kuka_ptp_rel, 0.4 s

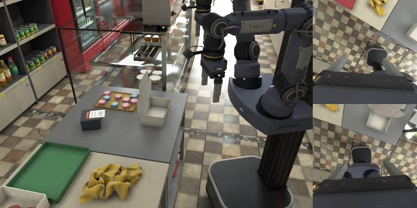R joints -27 11 10 86 -18 96 37, 363 -101 1248, 0 0 -100, 0 -100 0, 110. L joints -2 15 -5 72 -19 92 -3, 463 323 1209, 0 0 -100, 0 -100 0, 110. Torso joints 565. Base. Camera 757 1067 1661, -12 -83 -54, -99 16 -3

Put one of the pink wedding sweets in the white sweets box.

R: PTP_REL {A1 -0.09, A2 -0.07, A3 0.05, A4 0.07, A5 0.00, A6 0.02, A7 0.13}
L: PTP_REL {A1 0.03, A2 -0.15, A3 -0.01, A4 0.13, A5 0.01, A6 -0.03, A7 -0.05}
SET_base({forward 49.7, left -28.3, turn_left 14.05})
